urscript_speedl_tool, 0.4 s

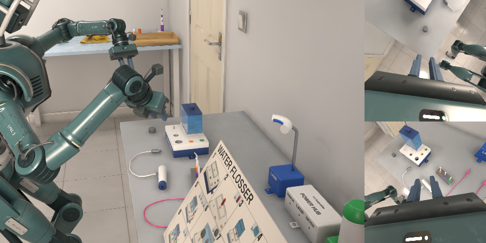R -74 451 1079, 32 72 62, 88 2 -47, 25. L -229 487 1618, 24 89 -38, -84 0 -54, 21. Base. Camera 696, -1 40 92, 100 1 0

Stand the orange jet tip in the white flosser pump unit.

speedl(in_tool([-0.006, 0.112, 0.171, 0.16, -0.62, -0.23]), a=5) # right
rq_move(198) # right
speedl(in_tool([0.000, 0.000, 0.000, 0.00, 0.00, 0.00]), a=5) # left
rq_move(206) # left
set_base([0.000, 0.000, 0.000])
